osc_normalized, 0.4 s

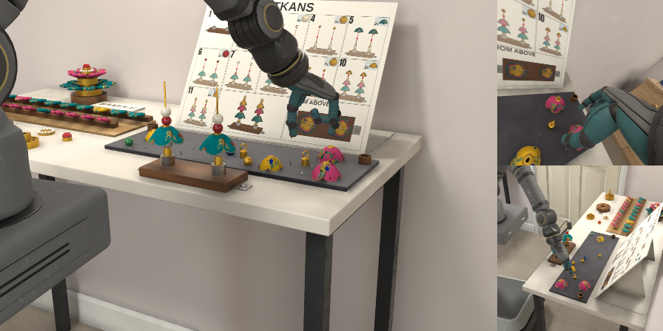R 543 -247 79, 22 13 -97, 51 -86 0, 34, tips 13 8 104, 13 71 105, 5 37 62. Camera -422 -512 344, 88 35 -31, 36 -93 0

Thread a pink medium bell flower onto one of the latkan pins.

[0.218, -0.091, -0.141, -0.010, 0.007, -0.043, 0.16, 0.000, 0.000, 0.000, 0.000, 0.000, 0.000, 0.000, 0.000, 0.000]
